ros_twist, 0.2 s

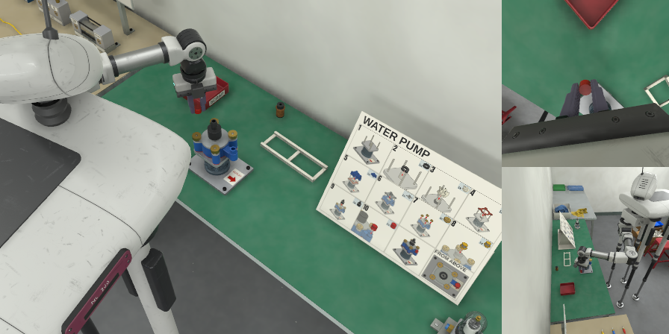R 713 131 110, -1 0 -100, 70 -71 -1, 20. Base. Camera -206 -543 1250, 55 30 -78, 47 -88 -1

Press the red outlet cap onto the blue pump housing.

twist: {linear: {x: 0.001, y: -0.210, z: 0.156}, angular: {x: 0.01, y: -0.01, z: 0.68}}
gripper: {position: 0.010}
cmd_vel: {linear: {x: 0.000, y: 0.000}, angular: {z: 0.00}}
